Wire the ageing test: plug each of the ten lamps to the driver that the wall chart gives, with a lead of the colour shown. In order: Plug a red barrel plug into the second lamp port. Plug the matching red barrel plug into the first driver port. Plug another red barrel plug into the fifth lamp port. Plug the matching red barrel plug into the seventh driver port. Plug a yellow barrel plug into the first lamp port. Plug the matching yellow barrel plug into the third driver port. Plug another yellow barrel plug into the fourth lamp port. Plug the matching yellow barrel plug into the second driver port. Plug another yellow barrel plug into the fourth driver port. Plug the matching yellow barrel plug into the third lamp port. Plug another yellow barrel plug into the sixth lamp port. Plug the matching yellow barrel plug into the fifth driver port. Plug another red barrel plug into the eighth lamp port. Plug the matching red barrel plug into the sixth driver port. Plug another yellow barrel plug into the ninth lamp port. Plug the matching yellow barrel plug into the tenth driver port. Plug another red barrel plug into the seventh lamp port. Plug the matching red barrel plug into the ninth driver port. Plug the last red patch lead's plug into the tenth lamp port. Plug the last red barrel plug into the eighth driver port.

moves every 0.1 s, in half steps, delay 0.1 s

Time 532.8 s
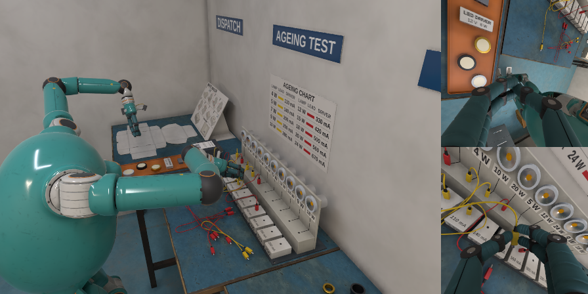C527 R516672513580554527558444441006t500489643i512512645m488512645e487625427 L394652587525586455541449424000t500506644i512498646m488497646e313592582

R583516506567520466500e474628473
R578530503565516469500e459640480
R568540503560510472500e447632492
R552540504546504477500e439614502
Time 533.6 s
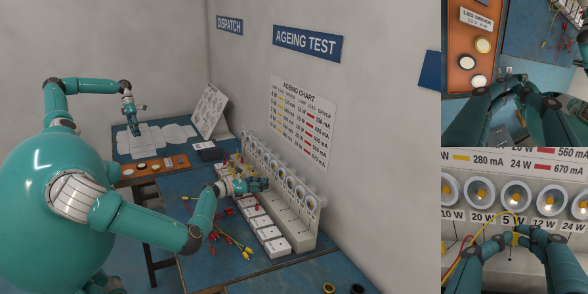C527 R540682516594505534534483408006t500489643i512512645m488512645e470670423 L394652587525586455541449424000t500506644i512498646m488497646e313592582

hold
hold
hold
hold
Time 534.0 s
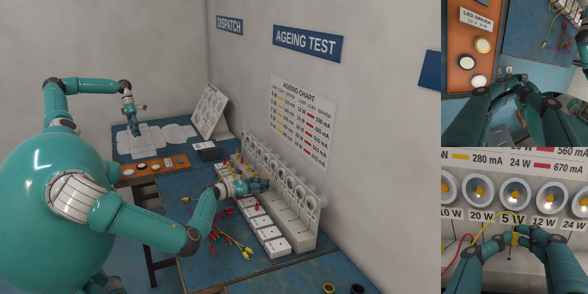C527 R540683516594504534534483407006t500489643i512512645m488512645e468671423 L394652587525586455541449424000t500506644i512498646m488497646e313592582

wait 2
R498504502
R496510503500500498500e487514505
R495518503501500496500e473526507
R493524504501500496500e467532511
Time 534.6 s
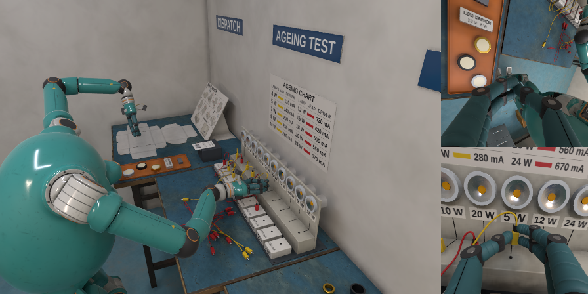C527 R540684516594503534534483408006t500489643i512512645m488512645e467673424 L394652587525586455541449424000t500506644i512498646m488497646e313592582

R495524503e471526510
R498522500e477520507 Li500500499
R500512498500500498500e485512505
R498512498e488510502
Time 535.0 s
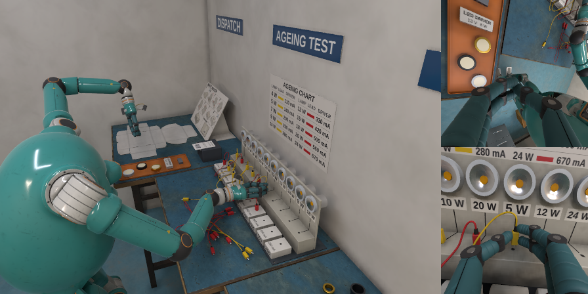C527 R539689517594502534534483408006t500489643i512512645m488512645e461678426 L394652587525586455541449424000t500506644i512497646m488497646e313592582

Li500501500
hold
hold
hold
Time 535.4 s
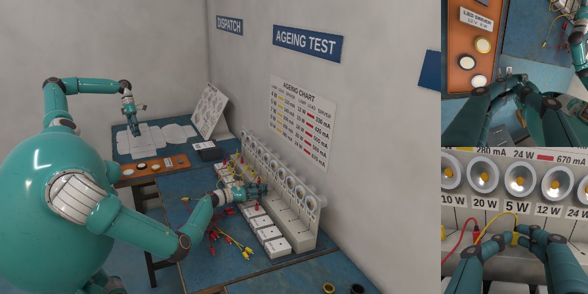C527 R538690517594501534534483408006t500489643i512512645m488512645e460679426 L394652587525586455541449424000t500505644i512497646m488497646e313592582

R500502500
R500504502t500508497i500493498m500493498
R500508502t500509497e489508506
R500512502m500492497e483514507
R500516500i500492498m500491497e479516508
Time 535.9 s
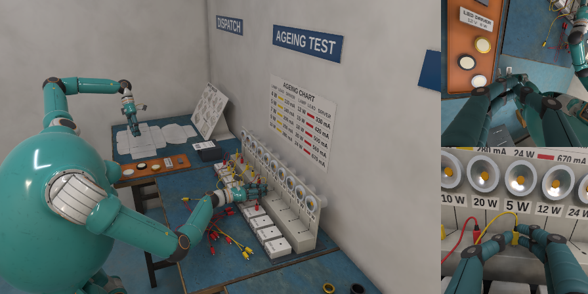C527 R538690517594501534534483408006t500489643i512512645m488512646e459680427 L394652587525586455541449424000t500505644i512497646m488497646e313592582

R502520498e479516506
R502522498e483512505
R502522498t500509496i500491496e487510505
R502516500
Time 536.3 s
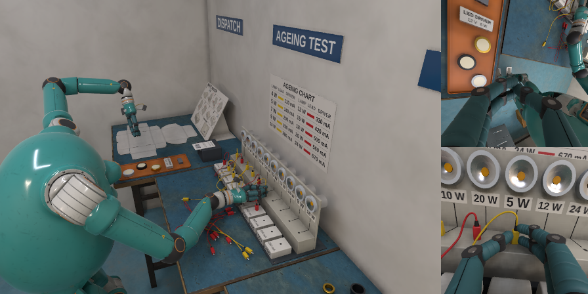C527 R538692517594500535534483408006t500490643i512512646m488512646e455682428 L394652587525586455541449424000t500505644i512497646m488497646e313592582

R502514498
R502508498
R502500498e492508500
hold
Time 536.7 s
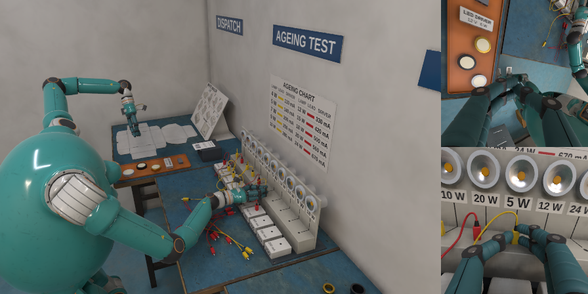C527 R538692517594501535534483408005t500490643i512512646m488512646e454683429 L394652587525586455541449425000t500505644i512497646m488497646e313592582

R502500500
hold
hold
Ri500491497
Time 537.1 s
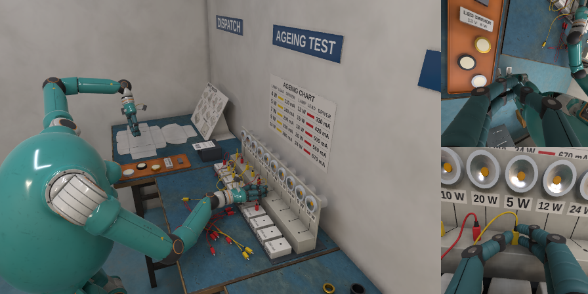C527 R538691517594501535534483408005t500490643i512512646m488512646e453684429 L394652587525586455541449424000t500505644i512497646m488497646e313592582

Rt500505498i500495498m500495498
Rt500496501i500503500m500502500e491506504
Rt500490502i500508501m500507501
Rt500490502i500508501m500508501
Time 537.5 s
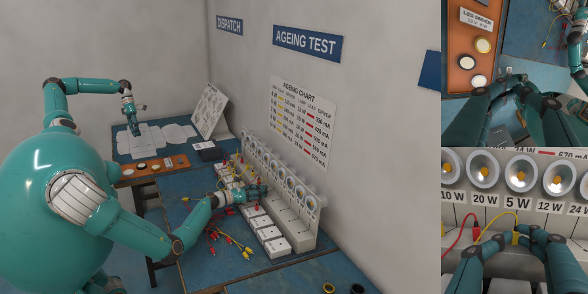C527 R538691517594501535534483408007t500489644i512512646m488513646e453684429 L394652587525586455541449424000t500505644i512497646m488497646e313592582

Rt500492501i500507501
Rt500497500i500503500m500503500
Rt500499500i500501500
hold
R498500498
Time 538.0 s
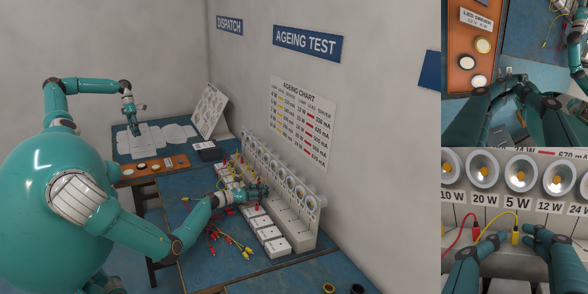C527 R538691517594501534534483408024t500479645i512520647m488520647e452685429 L394652587525586455541449424000t500505644i512497646m488497646e313592582

Re488506500
R493496495
R487492494
R485490495
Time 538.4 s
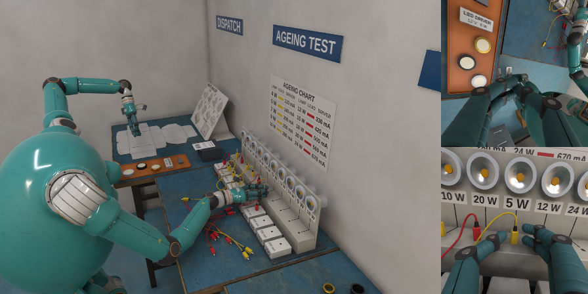C527 R537691517594501535534483408024t500479645i512520647m488520647e451686429 L394652587525586455541449424000t500505644i512497646m488497646e313592582

R483488495
R474478491494500499500
R465468489485500499500
R459462488471498498500
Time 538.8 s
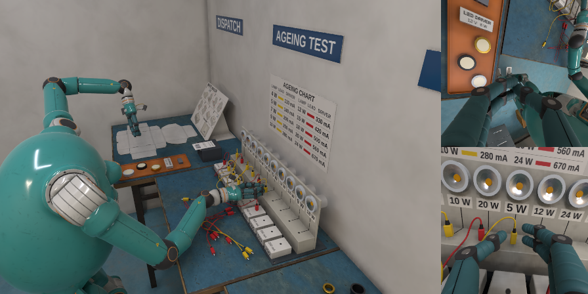C527 R532687515594502534534480408024t500479645i512520647m488520647e449688427 L394652587525586455541449424000t500505644i512497646m488497646e313592582

R457462490456496496500e512498477
R462464493440494496500e527486480
R469470496427492494500e538476488
R469474500424490495500e544470493
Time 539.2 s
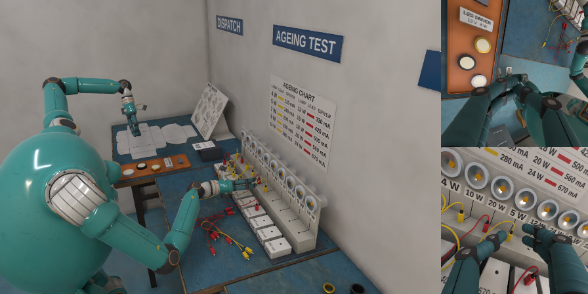C527 R524679513593512535536448423024t500479645i512520647m488520647e451687422 L394652587525586455541449424000t500505644i512497646m488497646e313592582

R467478500424486495500e545466499
R468476502424482495500e545462503
R468478502424480495500e546458507
R466480503425478494500e545454511
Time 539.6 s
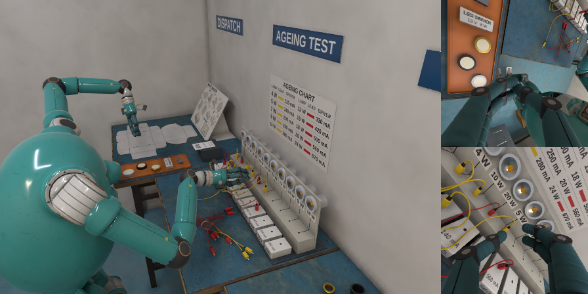C527 R517674513590527534539414468024t500479645i512520647m488520647e460680421 L394652587525586455541449424000t500505644i512497646m488497646e313592582

R464482505426476496500e544452514
R465484507426472496500e540448517
R465486507428468496500e538448519
R465488507430466498500e534448520
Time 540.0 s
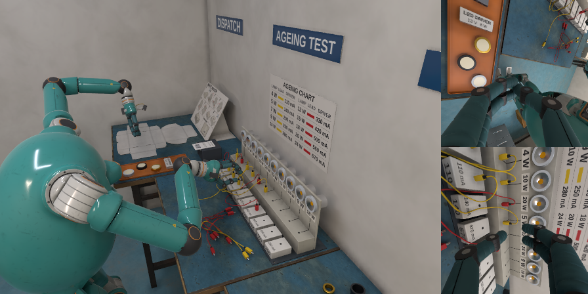C527 R509671513585542532535410525024t500479645i512520647m488520647e469670424 L394652587525586455541449424000t500505644i512497646m488497646e313592582

R463492507430464498500e533442522
R463490509432462497500e535432522
R463494507434460499500e529436521
R463496507437456500500
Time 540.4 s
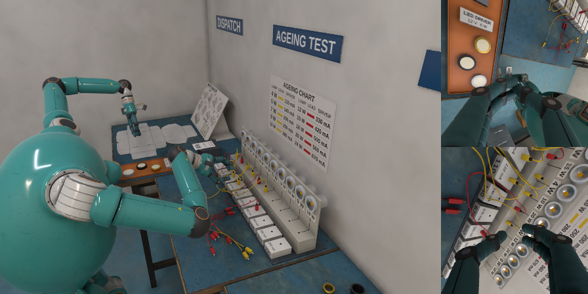C527 R502669515579554530521431569024t500479645i512520647m488520647e477657428 L394652587525586455541449424000t500505644i512497646m488497646e313592582

R463496509437454500500
R464500511439452500500
R464500511441448500500
R463502509443446501500
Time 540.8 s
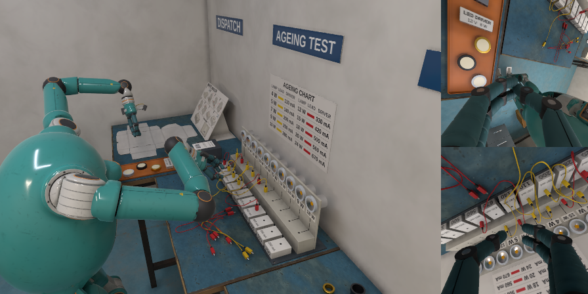C527 R493669517568568526487476596024t500479645i512520647m488520647e481646433 L394652587525586455541449424000t500505644i512497646m488497646e313592582

R463504509445446503500
R464506511447444502500
R465506511450440504500
R465508511452438503500
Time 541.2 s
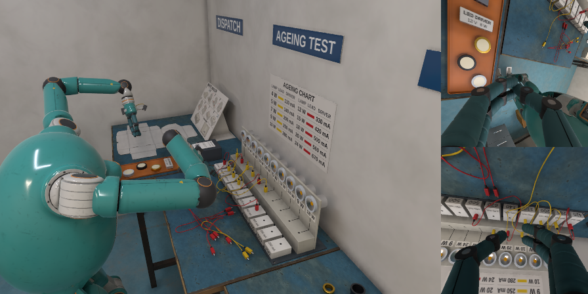C527 R485670519557579522449513585024t500479645i512520647m488520647e482637438 L394652587525586455541449424000t500505644i512497646m488497646e313592582

R465508511454438505500
R465510511456436507500
R467510511458434506500
R467512511460432506500
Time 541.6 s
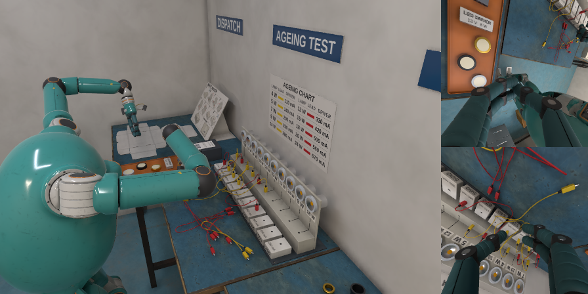C527 R477673521544588518416533544024t500479645i512520647m488520647e482630442 L394652587525586455541449424000t500505644i512497646m488497646e313592582

R467514511463432507500
R467516511467430509500
R467518511469430510500
R469518510472428512500
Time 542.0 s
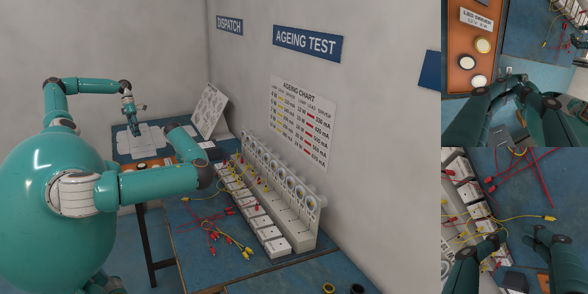C527 R470676523531594513406532488024t500479645i512520647m488520647e481626446 L394652587525586455541449424000t500505644i512497646m488497646e313592582

R471520510474426511500
R473522509478426513500
R473524509480426512500
R475526509484426513500
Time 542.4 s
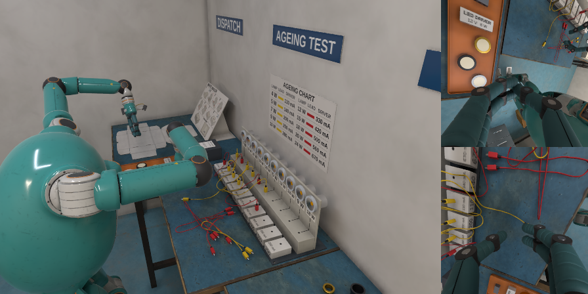C527 R464680524518598508421519441024t500479645i512520647m488520647e479626449 L394652587525586455541449424000t500505644i512497646m488497646e313592582

R477528509487426515500
R481532508489428516500
R483536505491432516500
R487536505494446511500
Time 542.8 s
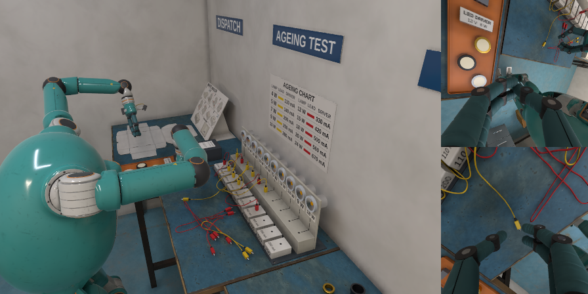C527 R459686526504600503462504407024t500479645i512520647m488520647e477628452 L394652587525586455541449424000t500505644i512497646m488497646e313592582

R491532504498462509500
R495522503499480504500
R498514500498492502500
R498506500
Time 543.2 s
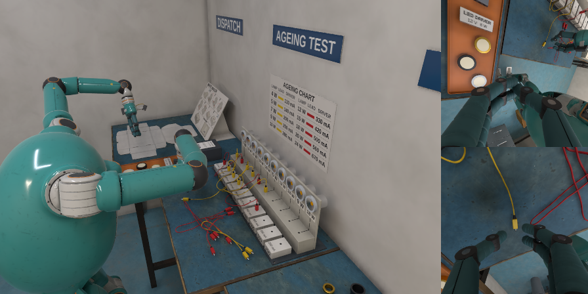C527 R457693527496600500491499400024t500479645i512520647m488520647e475632454 L394652587525586455541449424000t500505644i512497646m488497646e313592582

hold
hold
R502512500502500500500
R502526498
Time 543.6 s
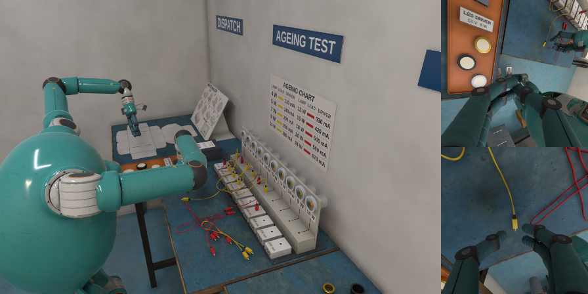C527 R456694527496600499492499400024t500479645i512520647m488520647e475632454 L394652587525586455541449424000t500505644i512497646m488497646e313592582

R502540498
R502546498500498500500
R502544498
R502534500
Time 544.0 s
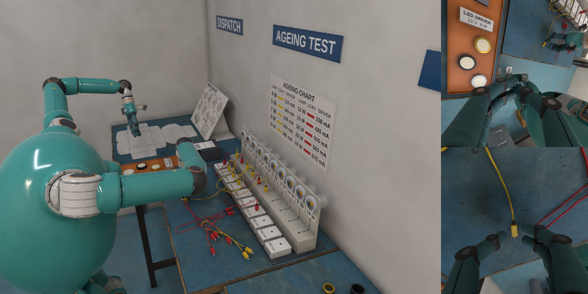C527 R457701526495600500493499400024t500479645i512520647m488520647e474637453 L394652587525586455541449424000t500505644i512497646m488497646e313592582

R502526500
R500518500
R500512500
R500510500
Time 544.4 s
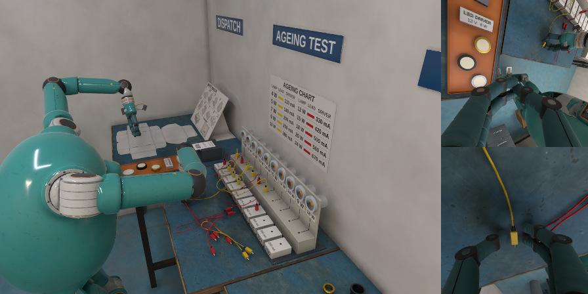C527 R457707526496600500493499400024t500479645i512520646m488520647e474640453 L394652587525586455541449424000t500505644i512497646m488497646e313592582

hold
hold
Rt500504500i500497501m500496500
R500508500t500510500i500490501m500495500
Rt500507500m500495500
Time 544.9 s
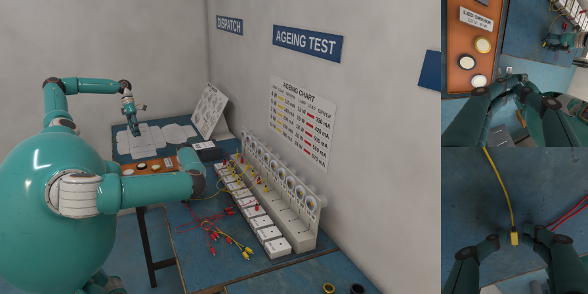C527 R457707526496600500493499400024t500479645i512520646m488520647e473640453 L394652587525586455541449424000t500505644i512497646m488497646e313592582

R500508502t500505500i500495500m500495500
Rt500503500i500494500m500495500
Rt500502499i500497499m500498499
Rt500507497i500493498m500496498
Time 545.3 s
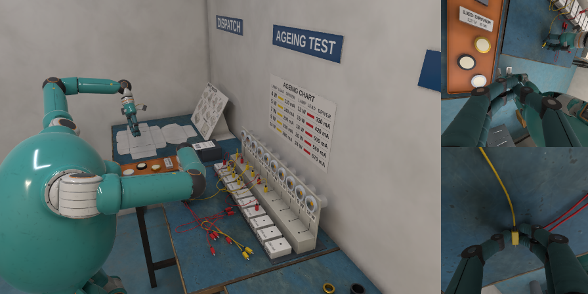C527 R457707526496600499493499400012t500486645i512516647m488514647e473640454 L394652587525586455541449424000t500505644i512497646m488497646e313592582

Rt500511496i500490497m500492497
Rt500511495i500490497
Rt500510496m500491497
hold
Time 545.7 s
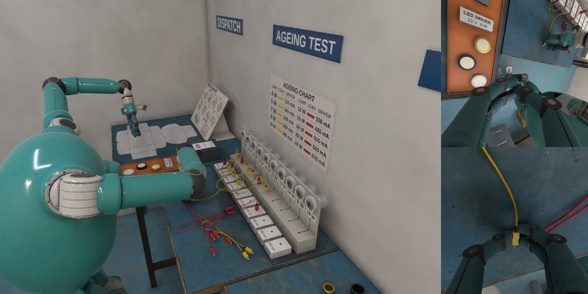C527 R457708526496600500493499400006t500490644i512512645m488513646e473640454 L394652587525586455541449424000t500505644i512497646m488497646e313592582

hold
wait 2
R498504500
R498500500
R498496500
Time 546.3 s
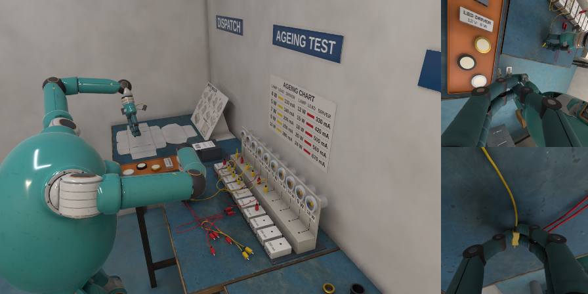C527 R457708526496600500493499400006t500490644i512512645m488513646e473640453 L394652587525586455541449424000t500505644i512497646m488497646e313592582

R500488502
R500482500
R501482496500502500500
R502484491500508500500
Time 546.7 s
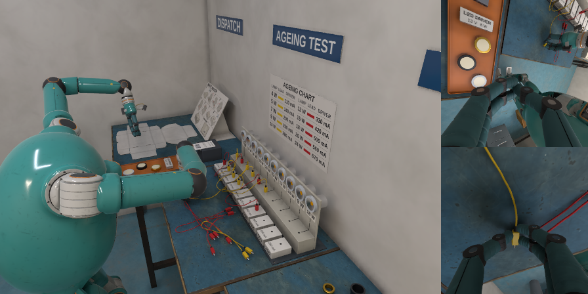C527 R457705526496600500493500400006t500490644i512512646m488513646e474639453 L394652587525586455541449424000t500505644i512497646m488497646e313592582

R505478485500522500500e514484487
R508472480498536500500
R512466477496554501500
R516464478496568501500
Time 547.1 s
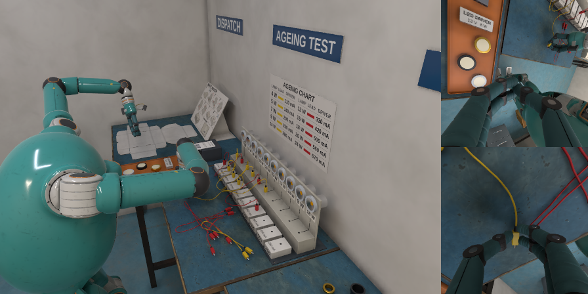C527 R458700523496600500473499404006t500490644i512512646m488513646e476636450 L394652587525586455541449424000t500505644i512497646m488497646e313592582

R521464482498574498500
R523468483500576498500
R526470485505578497500
R526472487513576495500
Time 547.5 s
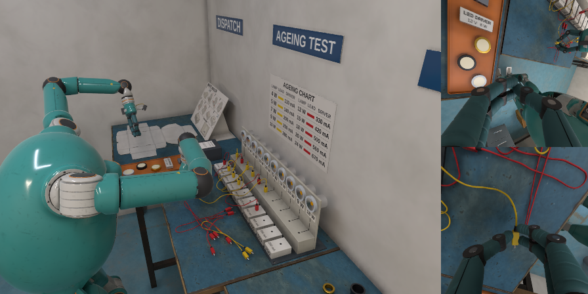C527 R463692519498600502426499432006t500490644i512512646m488513646e480634446 L394652587525586455541449424000t500505644i512497646m488497646e313592582

R532472487523570493500
R537472491529560490500
R543472491534536485500
R548474495535510479500
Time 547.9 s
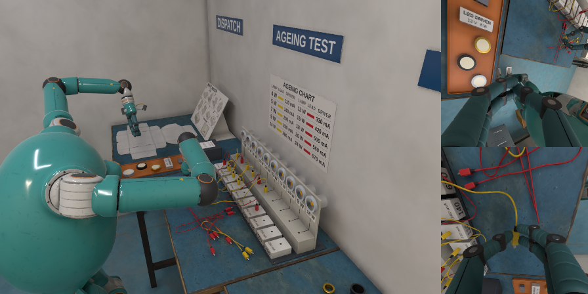C527 R470686517509598519404513475006t500490644i512512646m488513646e484633435 L394652587525586455541449425000t500505644i512497646m488497646e313592582

R548478497531480471500
R546482497523456463500e514486438
R543484500515444454500
R539488502511440451500
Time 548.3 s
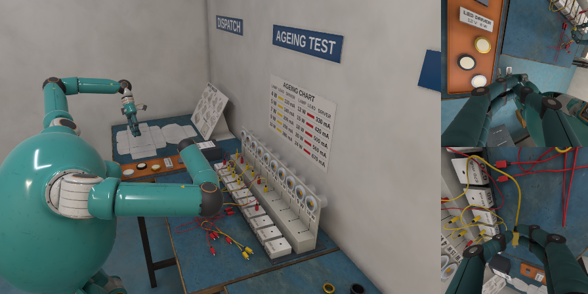C527 R481681517524588542416540463006t500490644i512512646m488513646e487632422 L394652587525586455541449425000t500505644i512497646m488497646e313592582

R540492504506442448500
R542494504503446444500
R542496506502450440500
R540498506500454437500
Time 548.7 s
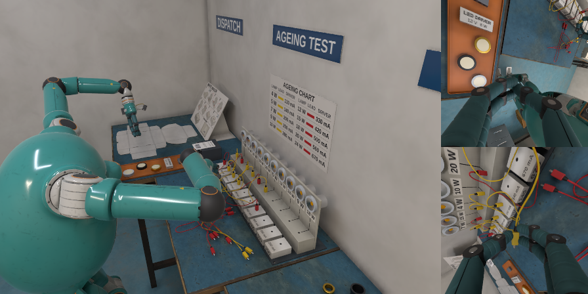C527 R490679518535574558461568438006t500490644i512512646m488513646e488629413 L394652587525586455541449424000t500505644i512497646m488497646e313592582

R540500506497458435500
R542502508495462432500
R543506510492468430500
R543508510490474429500
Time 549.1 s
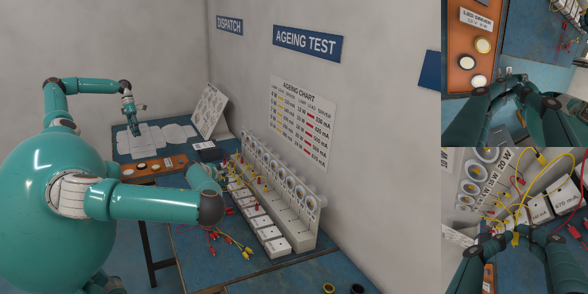C527 R498679520545558568510572432006t500490644i512512646m488513646e488629409 L394652587525586455541449424000t500505644i512497646m488497646e313592582

R541510512488478427500
R539512513485482425500
R539516511481488426500
R537522511479494427500
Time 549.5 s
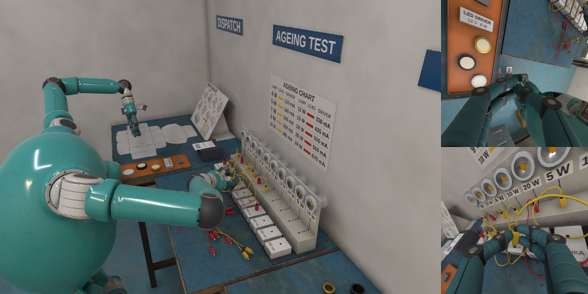C527 R508681523559534573560541432006t500490644i512512646m488513646e488633411 L394652587525586455541449424000t500505644i512497646m488497646e313592582

R533526510478498429500
R528532509479500435500
R524532507482502449500
R520532506487504464500
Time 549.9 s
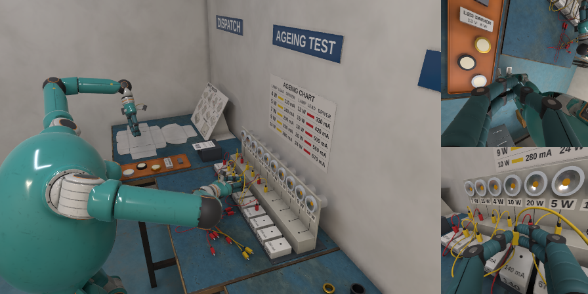C527 R515686525569512571572496431006t500490644i512512646m488513646e486640419 L394652587525586455541449424000t500505644i512497646m488497646e313592582

R513522504494504479500
R504516501
R502506500
hold
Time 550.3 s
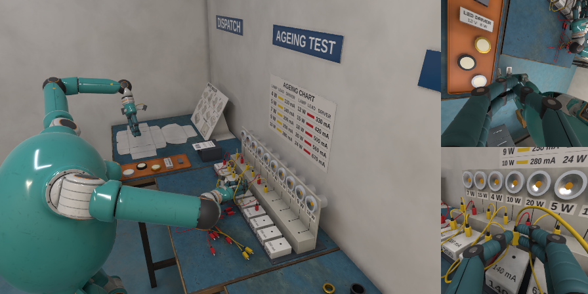C527 R517690526572506570569483430006t500490644i512512646m488513646e484645423 L394652587525586455541449424000t500505644i512497646m488497646e313592582

hold
R500506500
R500512500502500502500
R500520498505500503500
R502522498505500503500
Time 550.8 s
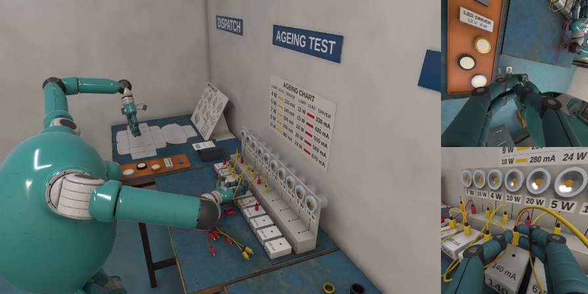C527 R518692526572506570569484430006t500490644i512512646m488513646e483646423 L394652587525586455541449424000t500505644i512497646m488497646e313592582

R502522498
R500518498502502502500
R500514498
R500508500500500500500
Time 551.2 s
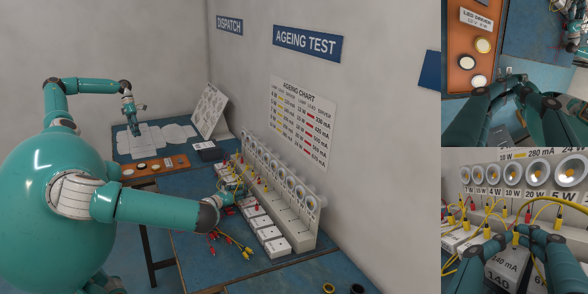C527 R518696525572505569569487429006t500490644i512512646m488513646e482649424 L394652587525586455541449424000t500505644i512497646m488497646e313592582

R500506500
hold
hold
hold
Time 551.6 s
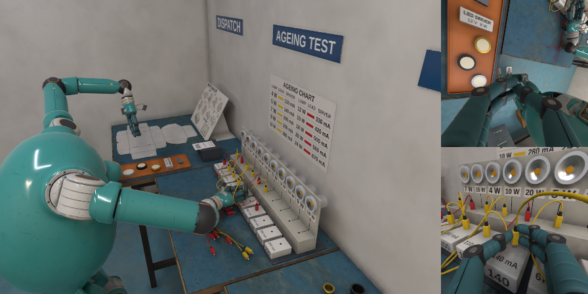C527 R518697525572505569569487429006t500490644i512512646m488513646e481650424 L394652587525586455541449424000t500505644i512497646m488497646e313592582

Rt500511495i500491497m500490496
R498504500t500512495
R498508498
R498512498
R498518498
R500522498
